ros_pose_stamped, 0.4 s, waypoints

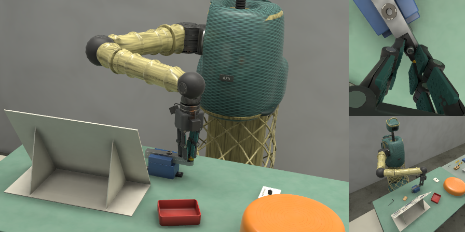R 784 18 103, -1 0 -100, -71 70 0, 19. Camera 2304 463 902, -87 -28 -39, -33 94 4
pose: {position: {x: 0.7841, y: 0.0179, z: 0.1033}, orientation: {x: 0.387, y: -0.922, z: 0.001, w: 0.003}}
gripper: {position: 0.0190}

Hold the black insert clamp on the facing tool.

pose: {position: {x: 0.7844, y: 0.0184, z: 0.1060}, orientation: {x: 0.386, y: -0.922, z: 0.001, w: 0.002}}
gripper: {position: 0.0097}
